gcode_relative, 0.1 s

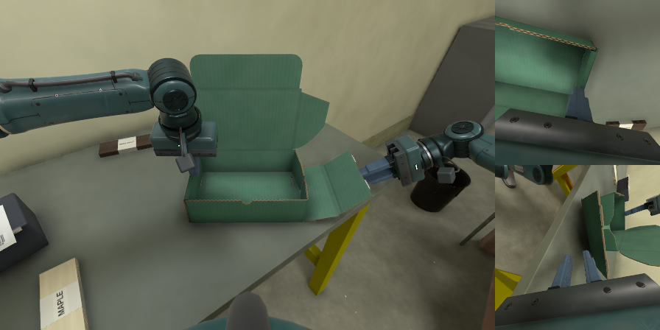R 514 -272 36, -1 85 -53, -1 53 85, 22. L 487 115 87, 21 2 -98, -1 100 2, 0. Base. Head 0 42. Camera 111 0 437, 75 0 -67, 0 -100 0

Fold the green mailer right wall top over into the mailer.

T1 G91 G1 X0.1 Y4.3 Z3.8 A0.0 B0.0 C0.0 S44.9
